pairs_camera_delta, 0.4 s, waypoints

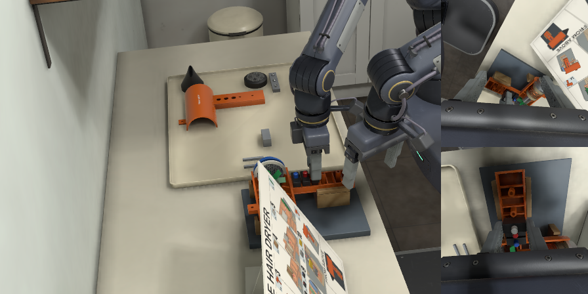R 197 43 1544, 9 81 58, 7 58 -81, 37. L 271 42 1335, -2 70 72, -84 37 -39, 90. Base. Camera 1810, -9 -81 -58

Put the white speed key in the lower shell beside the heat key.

R: position x=+1 y=+8 z=+5 rotation rx=-0.1 ry=+0.0 rz=+0.0 grip=-5 | L: position x=+0 y=+0 z=+0
